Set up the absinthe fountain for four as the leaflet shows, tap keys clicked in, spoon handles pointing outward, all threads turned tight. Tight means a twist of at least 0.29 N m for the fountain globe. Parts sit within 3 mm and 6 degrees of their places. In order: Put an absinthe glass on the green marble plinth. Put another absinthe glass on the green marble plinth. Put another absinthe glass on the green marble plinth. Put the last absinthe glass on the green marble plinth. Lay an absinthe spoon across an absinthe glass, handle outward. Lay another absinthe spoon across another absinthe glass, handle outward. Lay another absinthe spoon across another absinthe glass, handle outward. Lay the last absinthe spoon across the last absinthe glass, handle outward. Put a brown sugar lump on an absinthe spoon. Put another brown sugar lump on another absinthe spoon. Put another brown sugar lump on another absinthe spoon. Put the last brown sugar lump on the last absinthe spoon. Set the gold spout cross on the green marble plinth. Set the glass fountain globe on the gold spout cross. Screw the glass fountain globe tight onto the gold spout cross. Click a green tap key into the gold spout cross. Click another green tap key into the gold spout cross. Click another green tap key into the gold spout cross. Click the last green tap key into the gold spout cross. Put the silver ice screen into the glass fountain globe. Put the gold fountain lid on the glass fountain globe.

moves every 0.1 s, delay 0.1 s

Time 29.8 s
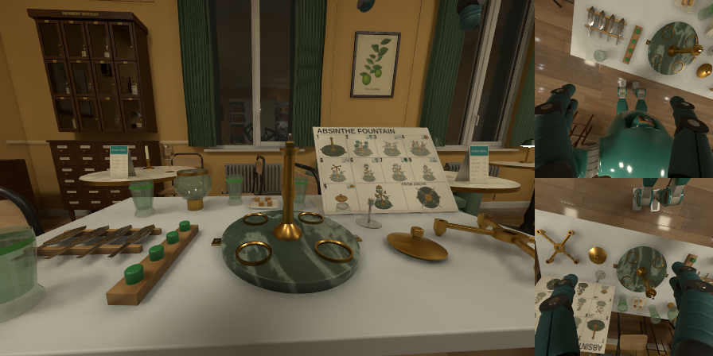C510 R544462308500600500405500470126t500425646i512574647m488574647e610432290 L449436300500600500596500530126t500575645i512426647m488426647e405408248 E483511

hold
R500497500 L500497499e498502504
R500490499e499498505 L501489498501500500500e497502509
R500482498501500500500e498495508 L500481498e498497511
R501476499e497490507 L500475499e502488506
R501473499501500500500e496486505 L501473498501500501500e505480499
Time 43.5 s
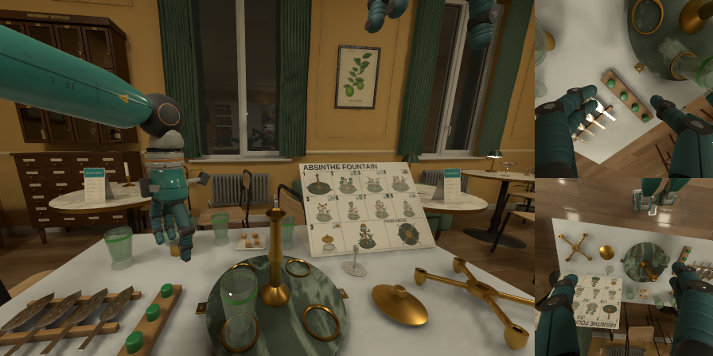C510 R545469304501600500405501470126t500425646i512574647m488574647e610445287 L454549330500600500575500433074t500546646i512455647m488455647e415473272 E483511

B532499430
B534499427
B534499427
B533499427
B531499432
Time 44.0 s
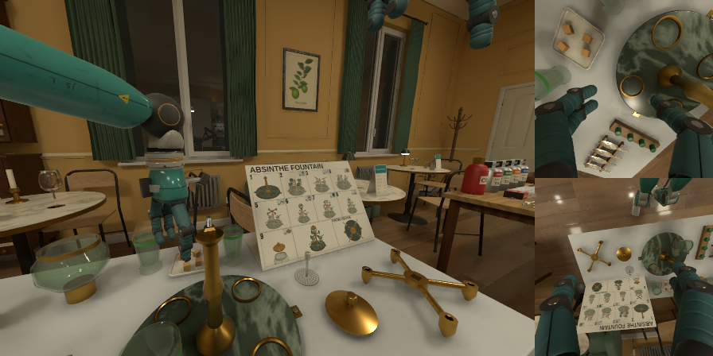C510 R545469304501600500405501470126t500425646i512574647m488574647e610445287 L454549330500600500575500434074t500546646i512455647m488455647e416473273 E483511

B528499438
B524499446
B520500457
B514500469
B508500482
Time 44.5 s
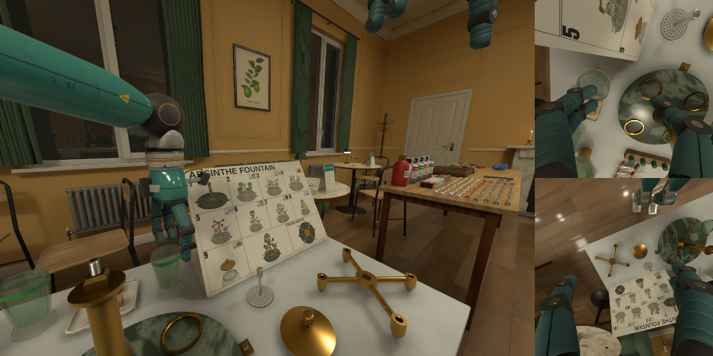C511 R545469304501600500405500470126t500425646i512574647m488574647e609445287 L454549330500600500575500434074t500546646i512455647m488455647e415473270 E483511

hold
hold
hold
hold
hold
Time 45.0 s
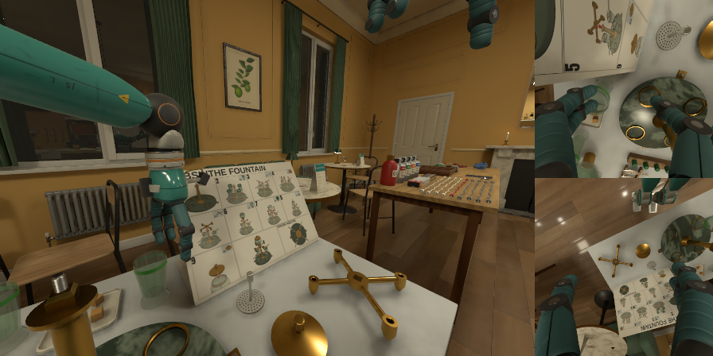C510 R545469304501600500405501470126t500425646i512574647m488574647e608445288 L454549330500600500575500433074t500546646i512455647m488455647e414473269 E483511

hold
hold
hold
E514506
E541519
E575534
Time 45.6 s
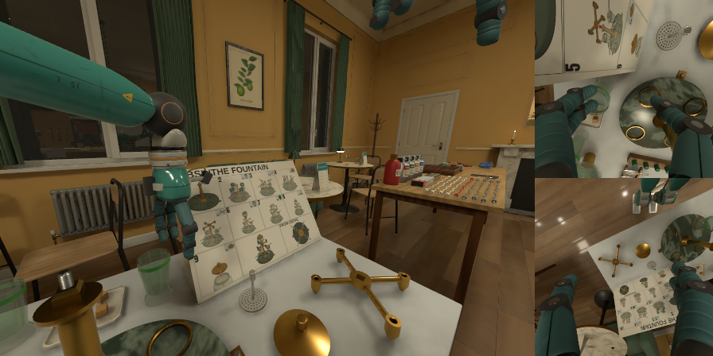C512 R549469301501600500403501475126t500425646i512574647m488574647e612445281 L460548332500600500571500429074t500546646i512455647m488455647e416472273 E486512

E603547
E618554
E615552
E594543
E560527
